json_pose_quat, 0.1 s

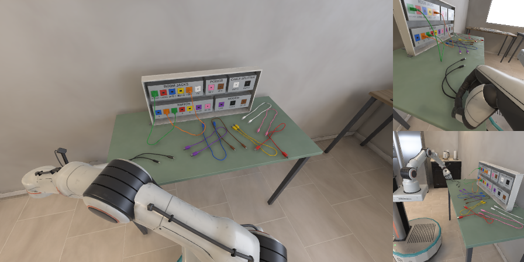R 491 508 21, 46 5 -89, 12 -99 1, 0, tips 25 58 155, 27 74 157, 9 64 89, -14 61 79, -31 59 72. Base. Camera 22 152 731, 71 -7 -70, -10 -100 0
{"arm": {"position": [0.491, 0.508, 0.021], "rotation": [0.009, -0.969, -0.060, -0.239], "gripper": 0.000, "thumb": [0.025, 0.058, 0.155], "index": [0.027, 0.074, 0.157], "middle": [0.009, 0.064, 0.089], "ring": [-0.014, 0.061, 0.079], "little": [-0.031, 0.059, 0.072]}, "base": [0.000, 0.000, 0.000]}

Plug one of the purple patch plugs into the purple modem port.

{"arm": {"position": [0.492, 0.514, 0.003], "rotation": [0.014, -0.969, -0.063, -0.238], "thumb": [0.029, 0.084, 0.137], "index": [0.032, 0.049, 0.138], "middle": [0.009, 0.063, 0.090], "ring": [-0.015, 0.060, 0.080]}}
